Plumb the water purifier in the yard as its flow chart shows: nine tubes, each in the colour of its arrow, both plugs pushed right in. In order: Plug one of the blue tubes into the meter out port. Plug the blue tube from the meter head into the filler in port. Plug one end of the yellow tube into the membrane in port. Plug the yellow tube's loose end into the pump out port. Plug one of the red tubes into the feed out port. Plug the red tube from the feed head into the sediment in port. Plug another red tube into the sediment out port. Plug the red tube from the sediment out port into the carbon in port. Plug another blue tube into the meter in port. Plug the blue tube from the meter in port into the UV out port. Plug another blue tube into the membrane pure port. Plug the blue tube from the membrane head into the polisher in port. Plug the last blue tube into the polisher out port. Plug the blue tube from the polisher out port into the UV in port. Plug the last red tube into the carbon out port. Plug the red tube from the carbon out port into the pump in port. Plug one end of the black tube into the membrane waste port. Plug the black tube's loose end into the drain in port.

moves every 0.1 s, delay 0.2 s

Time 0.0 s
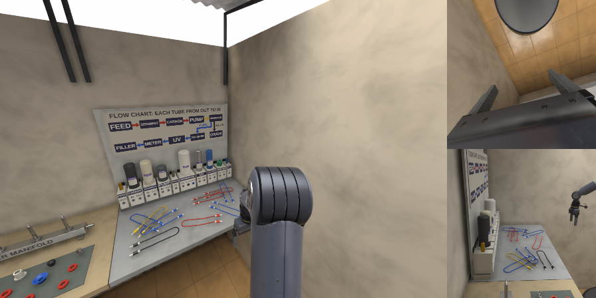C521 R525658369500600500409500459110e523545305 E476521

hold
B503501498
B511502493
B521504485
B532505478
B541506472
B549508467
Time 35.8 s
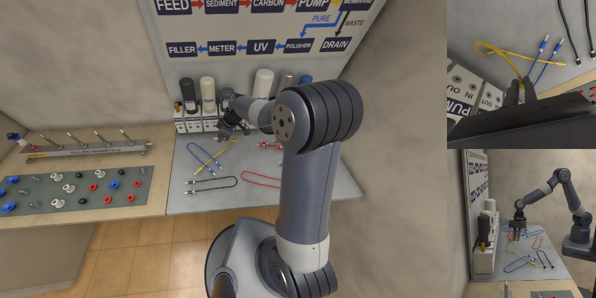C554 R500641368468594512464499407013e536540292 E523554

R553499530501537500500
R548503528501537500500
R542508525501536500500
R532514521501533500500
R524519517501529500500
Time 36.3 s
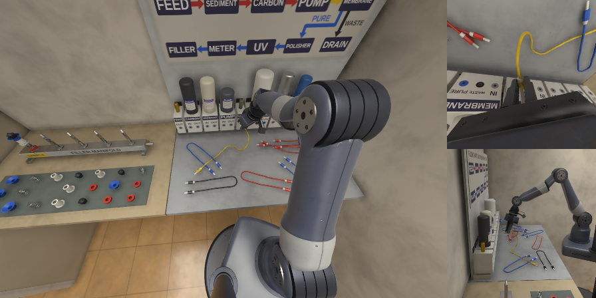C554 R529641385483594531412499453013e543542296 E523554

R513522511500521500500
R506521506500512499500
R502513502500505499500
hold
hold
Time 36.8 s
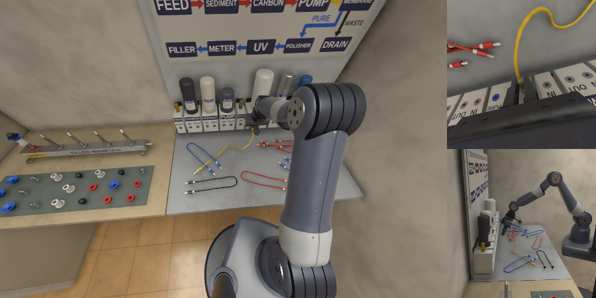C554 R538652392497594535400500491013e543548303 E523554

hold
hold
hold
R500499498
hold
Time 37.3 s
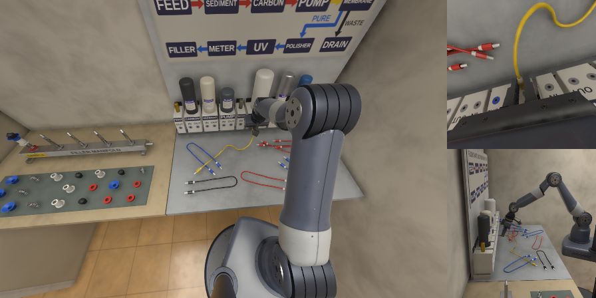C554 R538652392497594535400500491013e543548303 E523554

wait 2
R500499502
R499500505
R499500507
R500499507
R500499509501500501500
R500499511
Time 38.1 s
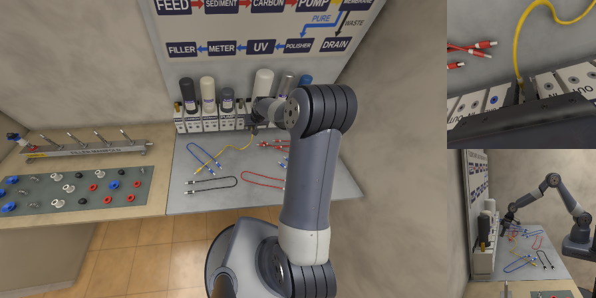C554 R537652395497594535400500491013e543549305 E523554

R499499512
R499499513502500500500
R499499514
R499499516
R499500517504500500500
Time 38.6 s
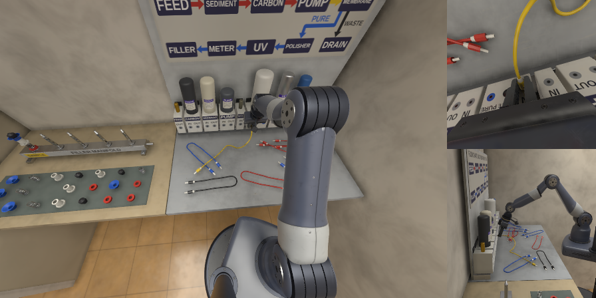C554 R537652399496594534400500491013e543552309 E523554

R499500516
hold
R499499515
R499499509
R500499502503500500500
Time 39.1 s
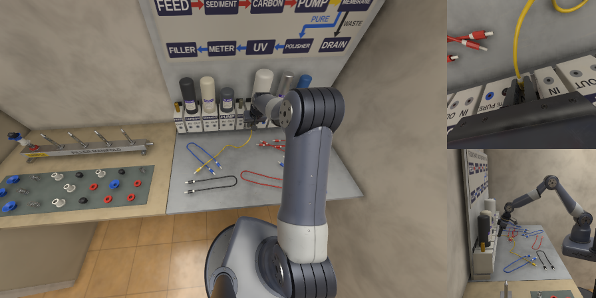C554 R537652400497594533400500491013e543553310 E523554

R500499499
R500499498
hold
hold
R500498498501500501515
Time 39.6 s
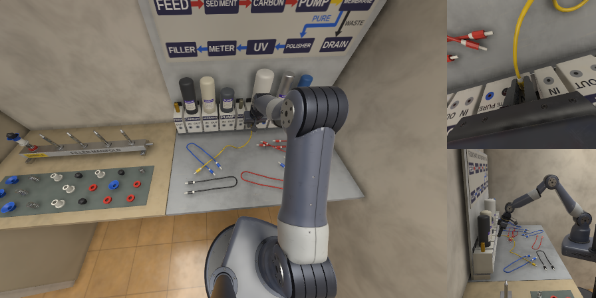C554 R537652398497594535400500491013e543551307 E523554

hold
R501499498501500500500
R501499499
R500492496500498500500
R499479489500496500500
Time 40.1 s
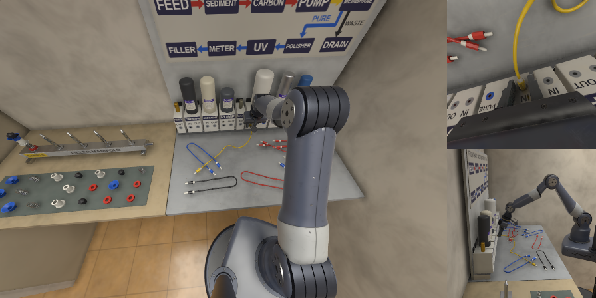C554 R537652398497593536400500491028e543551307 E523554

R495472481500489500500
R488473474500479500500
R480479471500472500503
R472486469500468501500
R466493467500466501500
